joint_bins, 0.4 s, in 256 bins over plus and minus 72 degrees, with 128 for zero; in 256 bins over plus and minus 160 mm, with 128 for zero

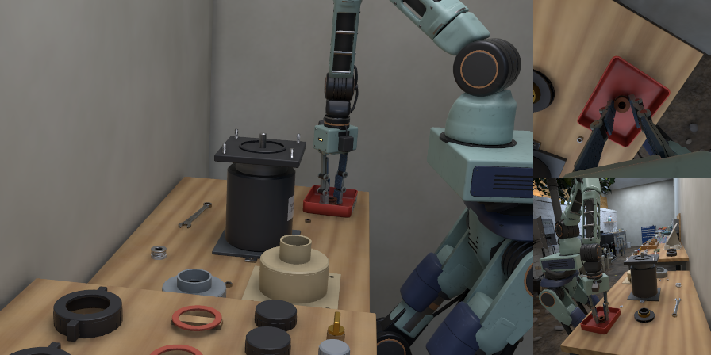R joints 35 48 -21 119 48 22 -37, 271 -324 28, 0 0 -100, -85 -53 0, 31. Torso joints 353. Camera 507 1360 571, -4 -96 -28, -100 3 4

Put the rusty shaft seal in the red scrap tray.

128 128 128 128 128 128 128 81 128
